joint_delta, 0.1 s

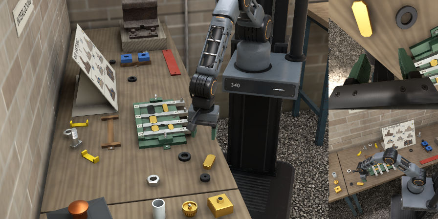R joints 10 46 91 -2 47 -11, 543 -89 86, -8 -1 -100, 3 -100 1, 58. Torso joints 541. Base. Camera 1736 211 874, -82 -30 -49, -32 95 -4

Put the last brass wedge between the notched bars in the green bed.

R471522487516457562500 B500500500
